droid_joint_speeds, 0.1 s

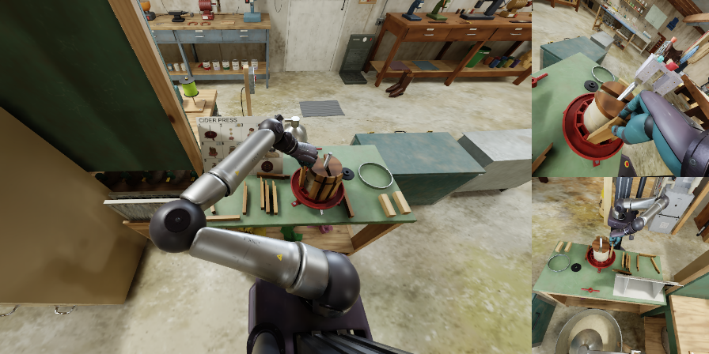R joints -75 68 -94 107 28 63 71, 468 -18 236, 7 -15 -99, -3 -99 15, 0, tips 16 36 125, 17 55 126, 7 45 63, -11 43 55, -22 42 51. Torso joints 695. Base. Camera 15 154 772, 59 -2 -81, -3 -100 0

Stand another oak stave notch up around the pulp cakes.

[0.05, -0.04, 0.01, 0.00, 0.00, -0.02, -0.05, 1.00, -0.010, -0.050, 0.010, -0.010, 0.050, 0.010, 0.000, 0.000, 0.000, 0.000, 0.000, 0.000, 0.000, 0.000, 0.000, -0.001, 0.000, 0.000, 0.00]
